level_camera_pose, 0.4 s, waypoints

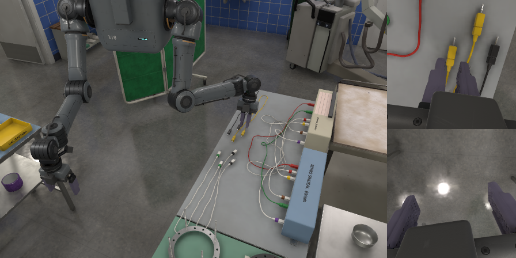R -523 895 725, 0 100 0, -98 0 19, 94. L 223 942 1142, -13 95 -28, -92 -1 39, 18. Base. Camera 996, -2 65 76, 100 3 0
R369724431500600500402500519094 L556736536487595472408499539018 B500500500

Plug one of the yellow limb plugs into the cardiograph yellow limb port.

L555744534489595472408501539018
